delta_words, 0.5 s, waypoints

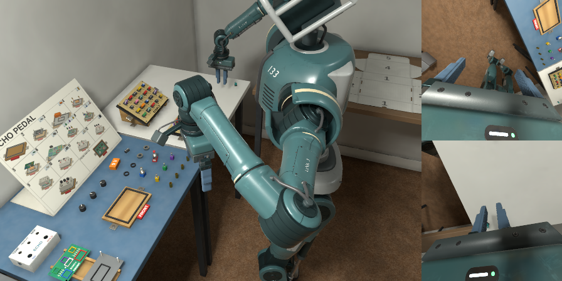R 12 894 1476, -1 100 0, -93 -1 36, 21. L -55 611 621, 0 100 0, -32 0 95, 110. Base. Camera 1817, -3 65 76, 100 4 0

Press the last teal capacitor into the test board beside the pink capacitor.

R right 60 down 31 away 73 tipaway 0 L right 1 B500500500
